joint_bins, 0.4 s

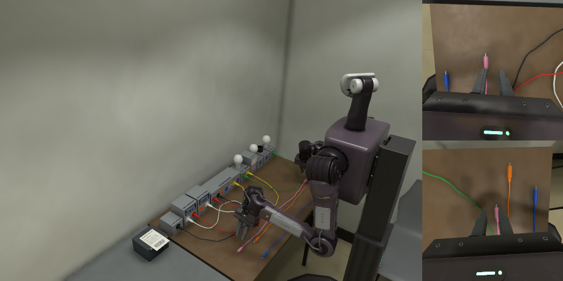R joints -14 6 18 118 -48 -103 116, 356 -362 67, 3 -35 -94, -100 -8 0, 22. L joints -15 3 11 120 -54 -106 128, 354 303 67, 5 33 -94, 100 -8 3, 22. Torso joints 752. Base. Camera -244 1229 1132, 56 -68 -47, -77 -64 -1

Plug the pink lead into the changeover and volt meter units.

122 127 126 131 133 126 138 51 125 125 140 128 133 127 124 52 128 128 128 128
